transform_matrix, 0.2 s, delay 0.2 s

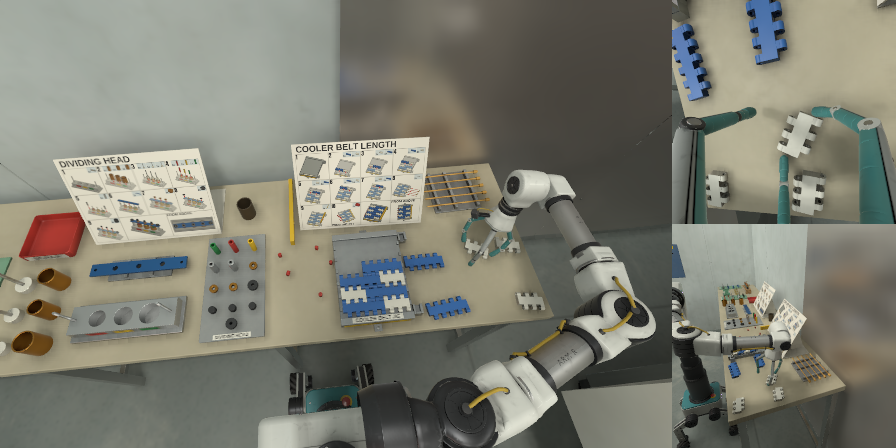R 465 -510 26, -18 15 -97, 75 -61 -24, 96, tips 0 -54 199, 47 27 200, -47 27 199. Base. Head -6 60. Camera 67 -19 995, 49 -4 -87, -10 -99 -1
matrix: 0.630 0.755 -0.184 0.465 0.777 -0.612 0.148 -0.510 -0.001 -0.236 -0.972 0.026; gripper: 0.096; thumb: 0.000 -0.054 0.199; index: 0.047 0.027 0.200; middle: -0.047 0.027 0.199
base: 0.000 0.000 0.000
head: -0.100 1.050

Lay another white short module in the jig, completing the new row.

matrix: 0.630 0.756 -0.177 0.465 0.777 -0.612 0.148 -0.510 0.003 -0.230 -0.973 0.020; thumb: 0.000 -0.053 0.199; index: 0.046 0.026 0.200; middle: -0.045 0.026 0.199
